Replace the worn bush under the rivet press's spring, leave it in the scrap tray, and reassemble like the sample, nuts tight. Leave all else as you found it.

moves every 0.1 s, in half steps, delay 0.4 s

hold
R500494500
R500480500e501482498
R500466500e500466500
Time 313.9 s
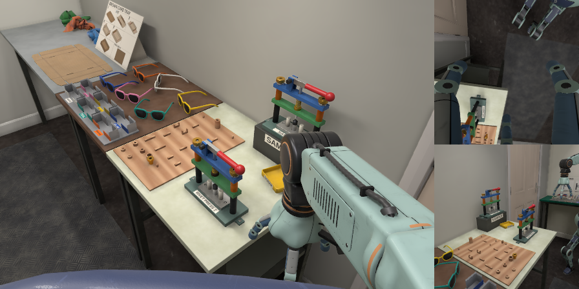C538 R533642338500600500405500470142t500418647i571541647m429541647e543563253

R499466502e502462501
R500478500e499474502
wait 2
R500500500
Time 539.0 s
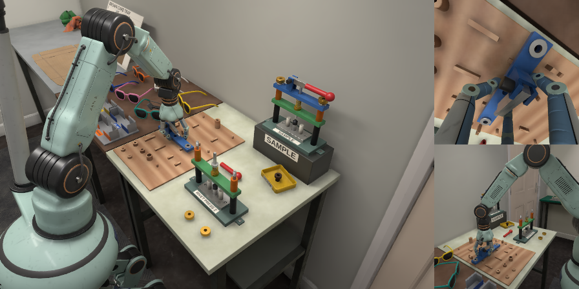C538 R458699515501600501578499562055t500481649i536525650m463525651e432576456

R500484500
R500488500
hold
R500488500
hold
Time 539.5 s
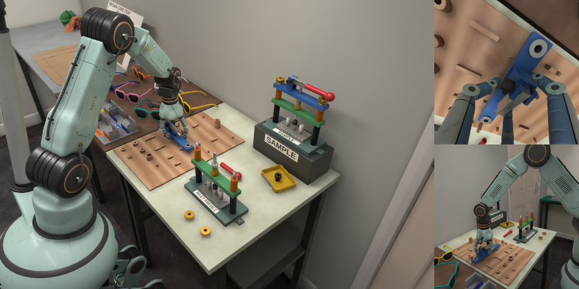C538 R458697515500600501578499562055t500481649i536525650m463525652e431576456

hold
hold
hold
R500488500
R498478499501500498500
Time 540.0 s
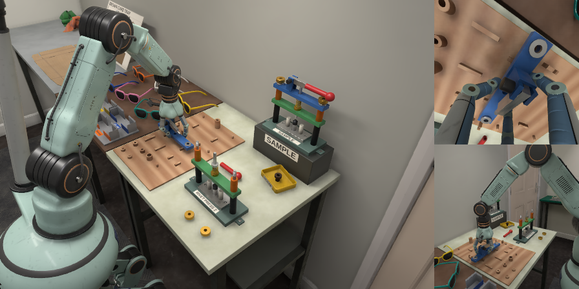C538 R458695515500600501578499562055t500481649i536525650m463525652e431575455

R498466499
R498458499501500496500
R500446500502502494500
R499436496502502494500
R504426482
R509420467501500496500
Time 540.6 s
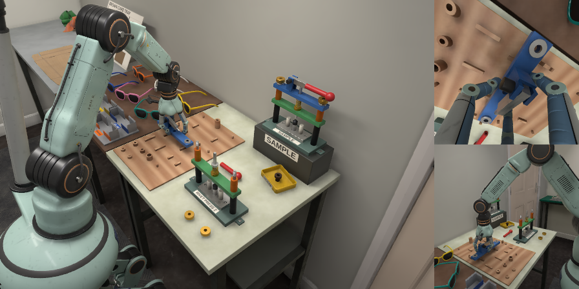C538 R458691515501600501578498562055t500481649i536525650m463525652e430573453

R512416449
R514418437
R518420432
R519424428
R521428427
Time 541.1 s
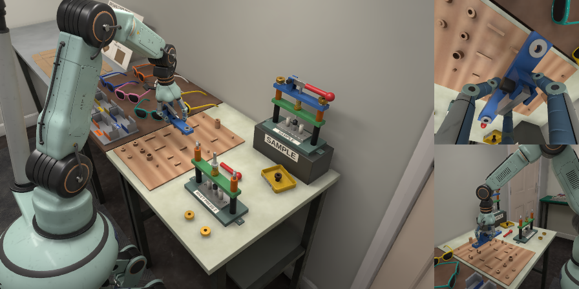C538 R459673510506600503579494562055t500481649i536525650m464525652e425566443

R525432422
R535448419
R542468415
R550484411
R553492412
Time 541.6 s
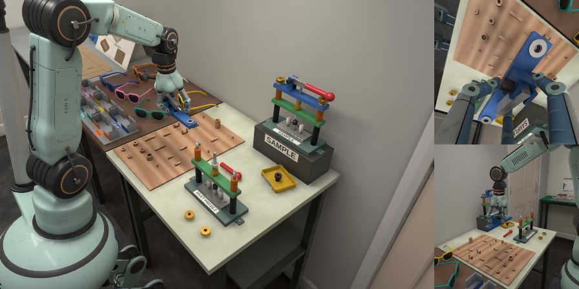C538 R465652488506600503579494562055t500481649i536524650m464525652e415557420

R556496411
R555498415
R553498412
R552498416
R550498424
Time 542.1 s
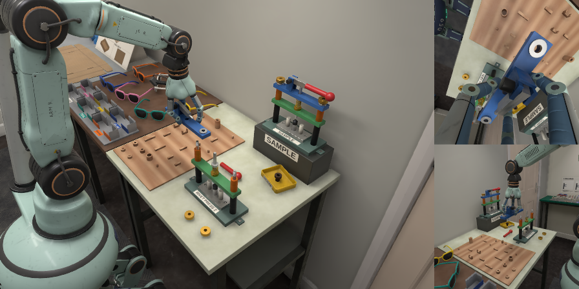C538 R476648467505600503578494562055t500481649i536524650m464525652e410555414

R547498433
R538498447
R532500460
R523500476
R516498484
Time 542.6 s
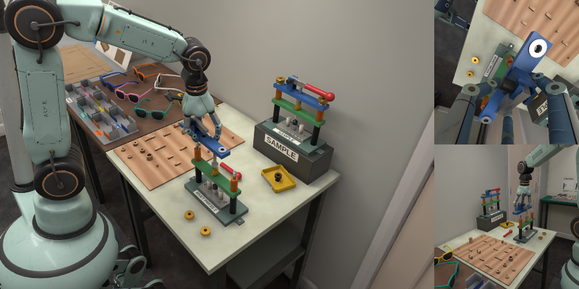C538 R490649445505600503578494562055t500481649i536524650m464525652e410555416

R510496489
R507496492
hold
hold
R498494499
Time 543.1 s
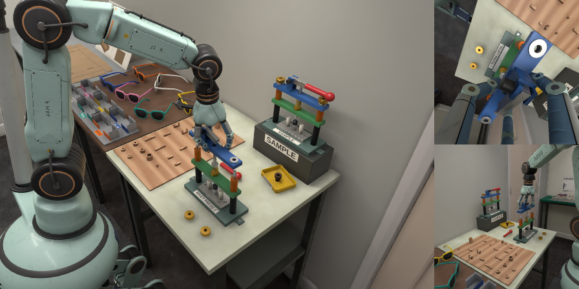C538 R497650436506600503578494562055t500481649i536524650m464525652e414556417

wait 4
R500498500
R500502500
R499506502501500498500
R499506502
R500504500
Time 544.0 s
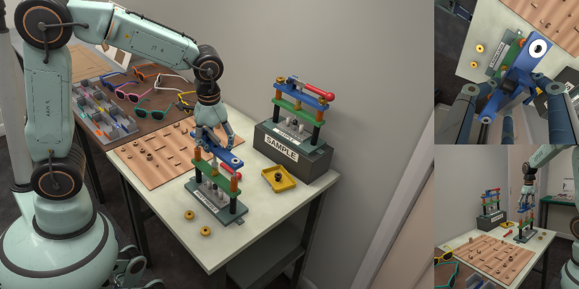C538 R498650436506600502578494562055t500481649i536524650m464525652e415556417

R498504499
R498506499
R498506499
R500506500
R500506500
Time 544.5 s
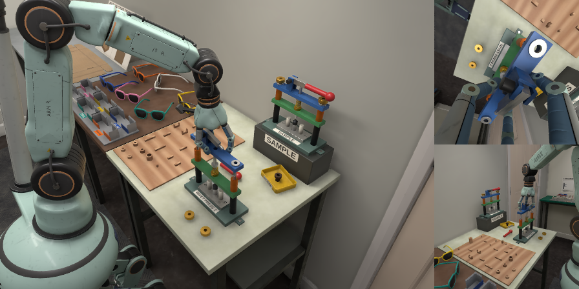C538 R498652436507600503578493562055t500481649i536524650m464525652e415556417

R500506500
R500506500
R500504500
hold
hold
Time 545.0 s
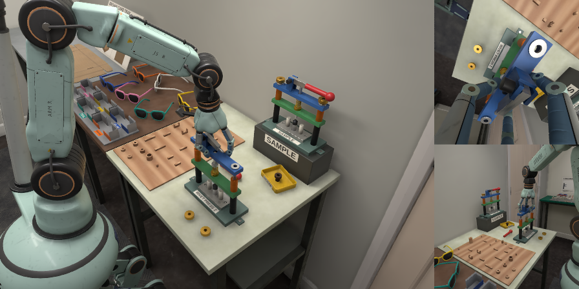C538 R498655436507600503578493562055t500481649i536524650m464525652e416557417

hold
R500496500
R499498497500502500500
R499502497
R498502499
R500502500
R500502500
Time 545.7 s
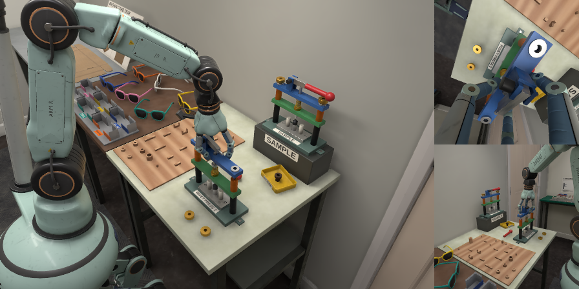C538 R498657436507600503578493562055t500480650i536524650m464525652e417557418

R500502500
R500502500
R500494500
hold
R500496500
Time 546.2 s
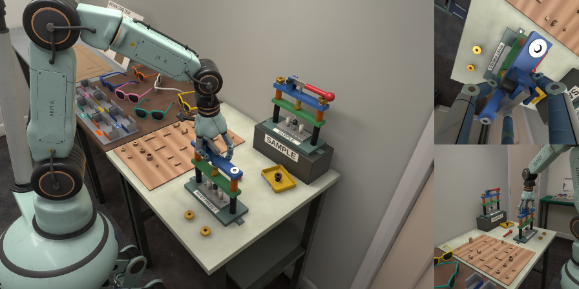C538 R498659436506600503579493561055t500481649i536524650m464525652e418557418

hold
hold
hold
R500492500
R500488500
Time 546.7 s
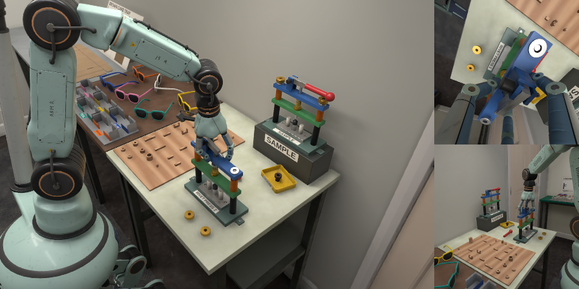C538 R498659436506600503579493561055t500481649i536524650m464525652e418557418

R500486500
R498488499
hold
hold
hold
R500496500
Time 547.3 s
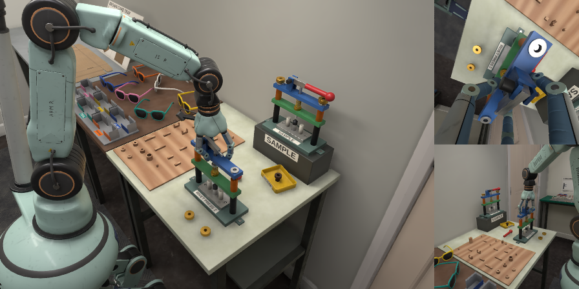C538 R498657436507600503579493561055t500481649i536524650m464525652e417557418

R500500500501500503500
R500502500
R500502500
R500502500
R500502500
R500502500
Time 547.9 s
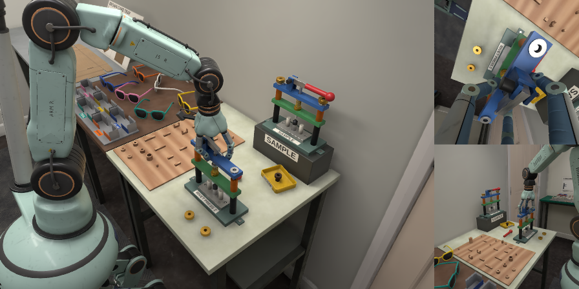C538 R498658436505600503579494561055t500481649i536524650m464525652e418557418

R500504500
R500504500
R500494500500500500500
hold
hold
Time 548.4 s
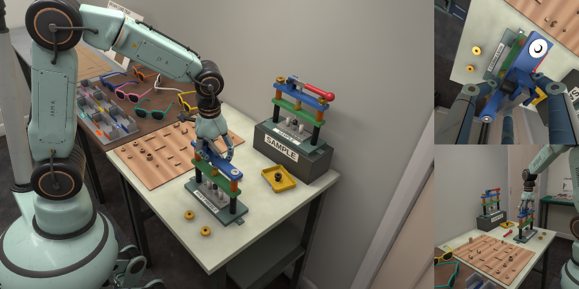C538 R498660436505600503579494561055t500481649i536524650m464525652e419557418

hold
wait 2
R500494500497500497500
R500490500496500494500
R500486500
R500486500497500497500
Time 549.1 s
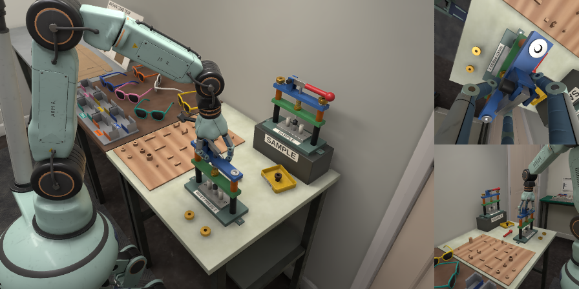C538 R498660436505600504579494561055t500481649i536524650m464525652e419557418

R500488500497500497500
R498488499497500495500
hold
hold
hold
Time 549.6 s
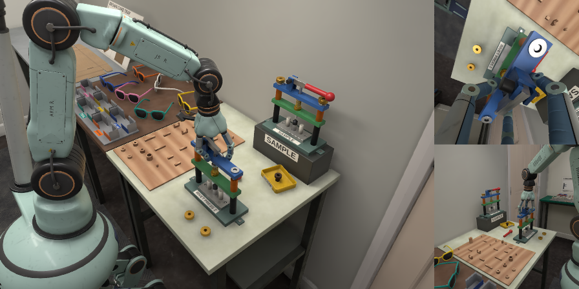C538 R498658436507600501579494561055t500480650i536524650m464525652e417557418

hold
R500498500503500503500
R502500501504500506500
R503502499
R501502498
R498504499
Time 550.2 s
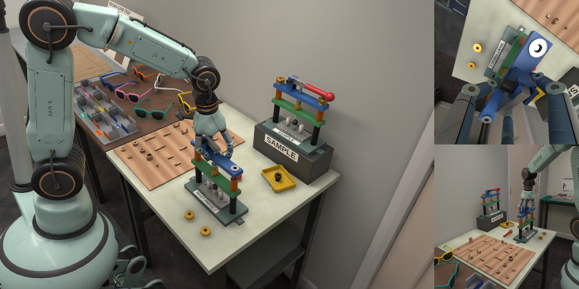C538 R498657436509600500579493561055t500481649i536524650m464525652e416557418

R500504500
R500494500
hold
hold
hold
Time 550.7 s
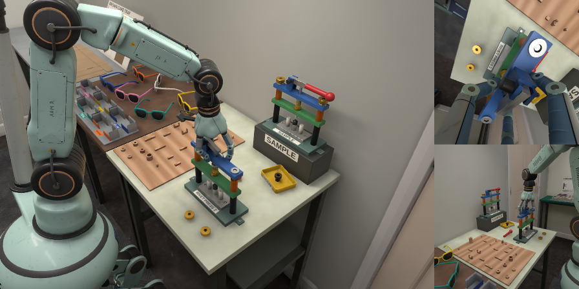C538 R498659436507600502579493561055t500481649i536524650m464525652e418557418

hold
hold
R498492499
R498488499
R500486500502502501500
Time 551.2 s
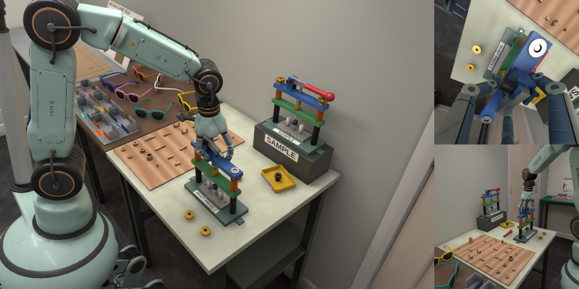C538 R498659436507600502579494561055t500480650i536524650m464525652e418557418

R500488500
hold
hold
hold
R500496500
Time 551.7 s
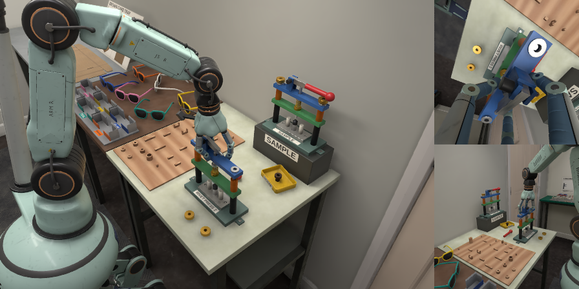C538 R498657436506600503579493561055t500480650i536524650m464525652e417557418

R500500500498500499500
R499502502
R499502502
R500502500
R500502500
R500496500
hold
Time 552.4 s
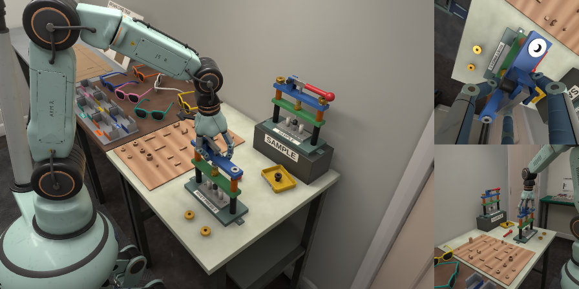C538 R498658436506600502579494561055t500480650i536524650m464525652e418557418

hold
hold
hold
hold
R500494500
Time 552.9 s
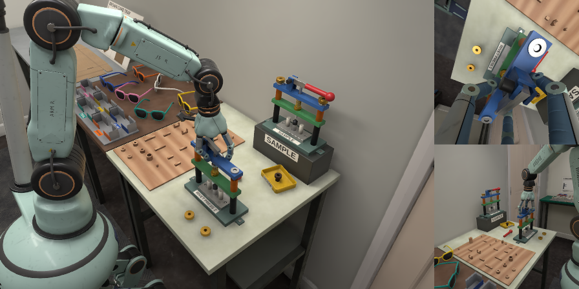C538 R498659436506600502579494561055t500480650i536524650m464525652e418557418

R500492500
R500488500
R500486500503502499500
R500488500
R500492500
hold
R500494500
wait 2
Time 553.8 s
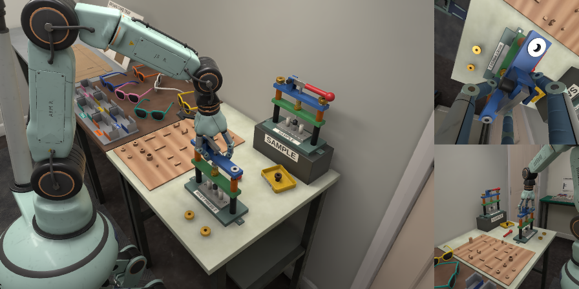C538 R498657436507600503580493560055t500480650i536523650m464525652e417557418

R498498499
R498502499498500499500
R498502499
R498502499
R500502500
R500504500
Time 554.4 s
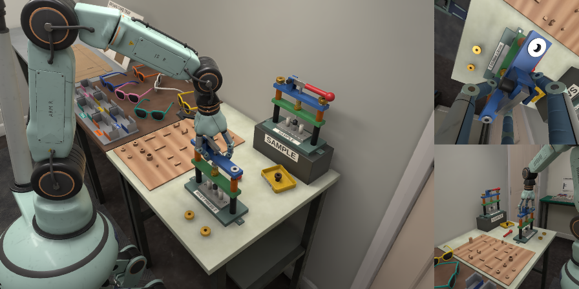C538 R498658436507600502580493560055t500480650i536524650m464525652e417557418

R500504500
R498502499
R498502499
R500504500
R500504500
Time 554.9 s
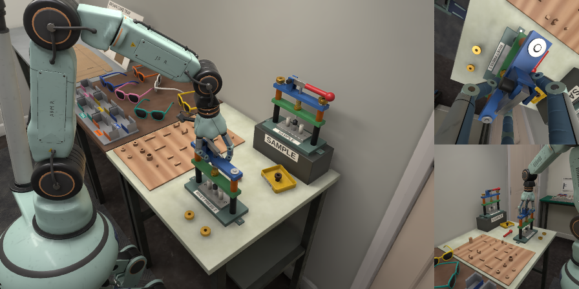C538 R498660436507600502580493560055t500480650i536524650m464525652e418557418

R500502500
R498502499
R498504499
hold
R500494500
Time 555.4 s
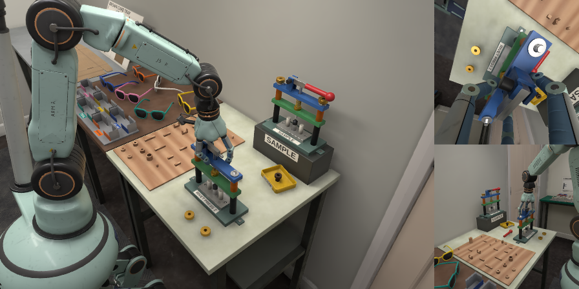C538 R498662436507600502580493560055t500480650i536524650m464525652e419557418

hold
hold
hold
hold
hold
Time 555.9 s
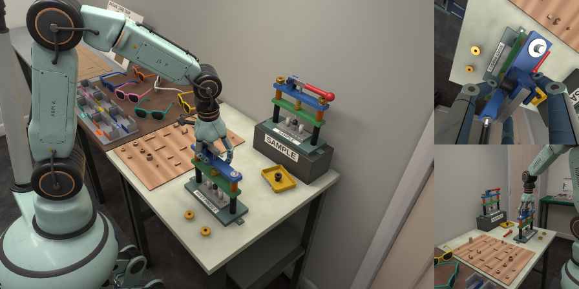C538 R498662436507600502580493560055t500480649i536524650m464525652e419557418

Rt500501500i519511499m483510499
Rt500501500i521512498m478512498
Rt500501500i522512498m478512497
R500504500t500501499i510506498m489506498
Ri499500500m502499500
Ri494497501m507496501
Rt500501500m507496501
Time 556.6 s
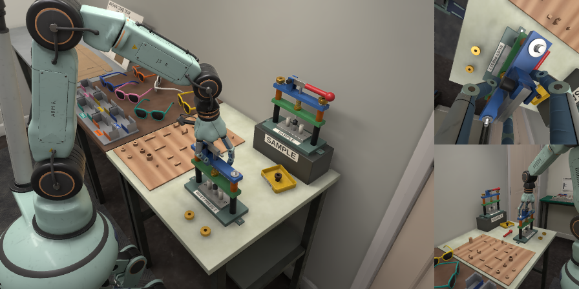C538 R498662436507600502579493560074t500480650i548531650m452532652e419557418

Ri496498501m504498501
Rm502499501
hold
hold
R499494502t500468497i497495497m502495495
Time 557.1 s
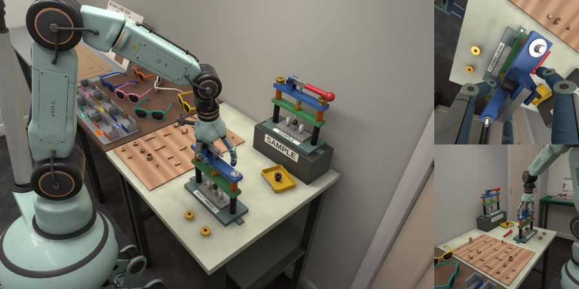C538 R498662436507600502580493560080t500480649i553534649m448534651e419557418

R499488502t500453494i502498497m497498495
R500478500t500461495
R502468501499500502500t500485498
R503452503499498504500t500500501
R505442504498498506500
R505446504498498508500
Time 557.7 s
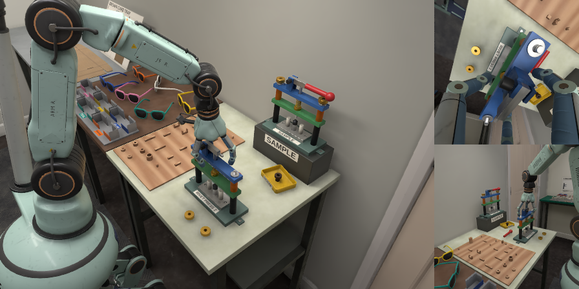C538 R498661436507600502580493560092t500452648i549529648m452529648e419557418

R503460503498498506500
R503474503499498504500
R501482503
R502488501499500502500
R502492501499500502500
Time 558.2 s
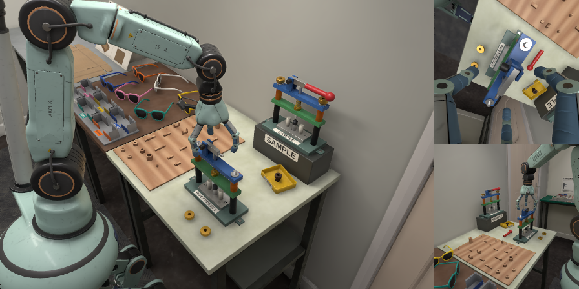C538 R498647437503600501579498561106t500438647i553531647m447531647e417557418

hold
hold
hold
hold
hold
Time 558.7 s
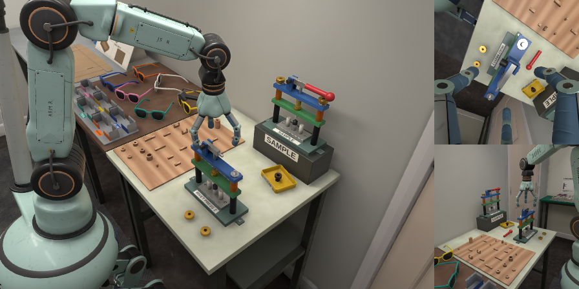C538 R499643437501600500578499562106t500438647i553531647m447531647e417557418

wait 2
R491500489500506500500t500513500i490494500m510494500
R482500477500514500500
R471500466500520500500t500510500i490494500m510494500
R462506454500528500500t500504500i490494500m510494500
R455528445500536500500t500502500i490494500m510494500
R451554444500538500500t500506500i490494500m510494500
R455578452500536500500t500511500i489494500m510494500
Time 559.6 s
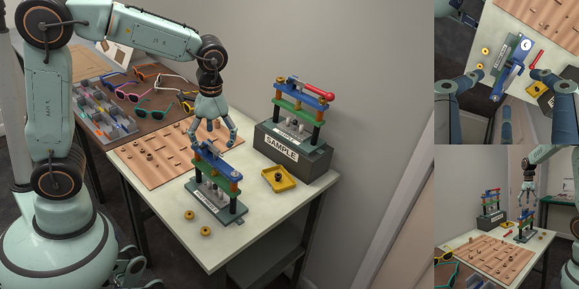C538 R496643434501600500582499557086t500450647i545526647m455526647e415556417

R464592461500532500500t500512500i490494500m510494500
R473600472499526502500t500512500i495497500m504497500
R480602479499520502500i496498500m504497500
R486600485498512499500t500505500
R494588494498506499500t500503499i495497499m504498499
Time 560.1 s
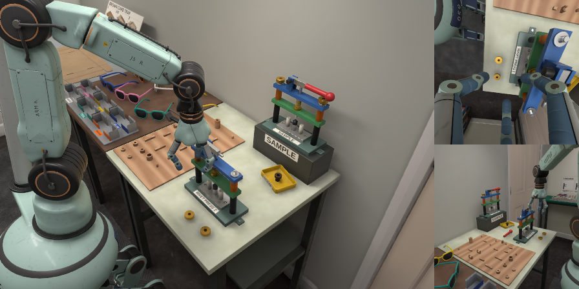C538 R484657420501600501596499527057t500460647i530517647m470518647e406555416

R496568499t500509497i488493495m512494496
R500550500t500504499i496497498m504498499
R500532500t500499501i504502501m497502501
R500520500
R500514500
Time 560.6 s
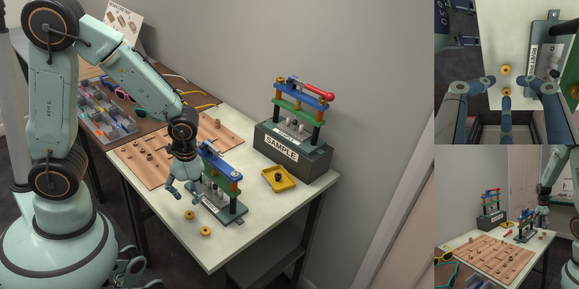C538 R481683416500600500599500514039t500471646i523513646m476513646e419557417

R500510500
hold
hold
R500500500
hold
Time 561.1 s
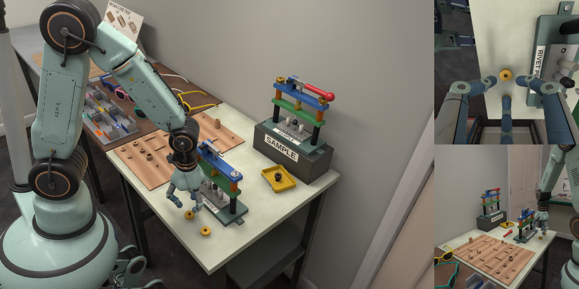C538 R481690416500600500599500514040t500472646i524514646m476514646e427559418

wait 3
R500514500
R498528499
R496538501
R497540501
R497532501
R498522499
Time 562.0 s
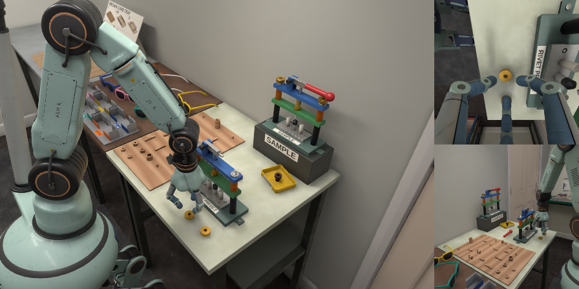C538 R481693416500600500599500514040t500472646i524514646m476514646e430560418

R498516499
R500510500
R499506502
hold
R500500500
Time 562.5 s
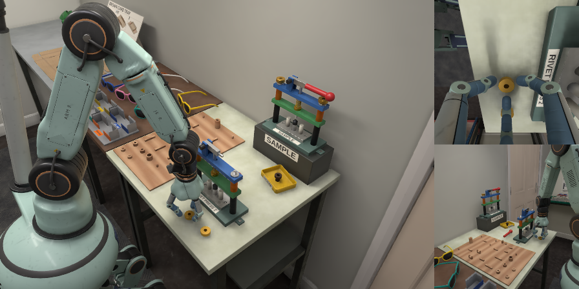C538 R480701416500600500599500514040t500472646i524514646m476514646e436563419

hold
Rt500505500i496498500m504498500
hold
Rt500505500i496498500m504498500
Rt500505500i496498500m504498500
Rt500505500i496498500m504498500
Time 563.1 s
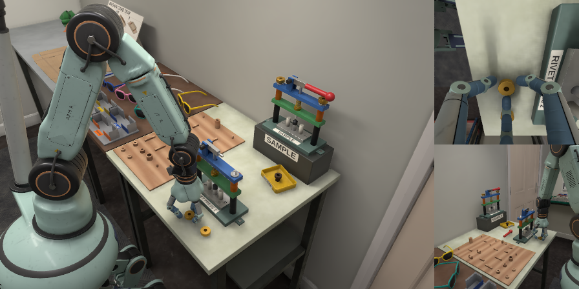C538 R480702416500600500599500514038t500473647i524514646m476514646e437563419

Rt500499500i496498500m500499500
Rt500502499i498499499m502498499
Rt500506497i494496497m506496497
Rt500510496i491495495m510494495
Rt500507498i493496497m508495497
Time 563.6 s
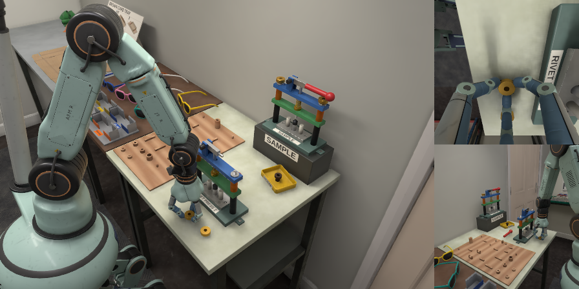C538 R480702416500600500599500514029t500478647i519511647m480512647e437563419

R500498500t500506498m508495497
R500492500500494500500
R500484500500488500500t500507497m509495496
R500474500500480500500i493495497
R500462500500472500500
